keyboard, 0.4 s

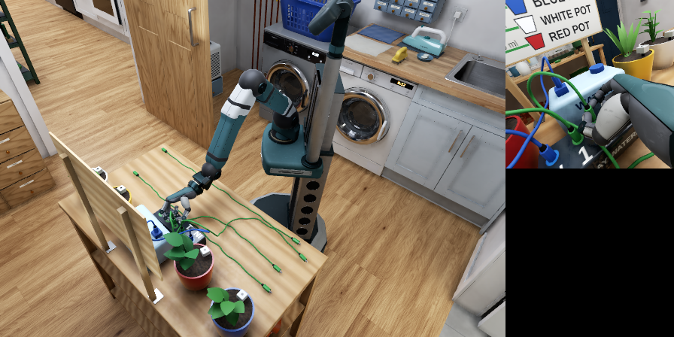R -241 958 725, -4 48 -87, -100 -4 2, 4, tips 18 33 106, 18 58 108, 7 46 62. Base. Camera 1038, 3 69 73, 100 -4 0

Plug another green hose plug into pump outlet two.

> f7 x4 middle 0 -1 1
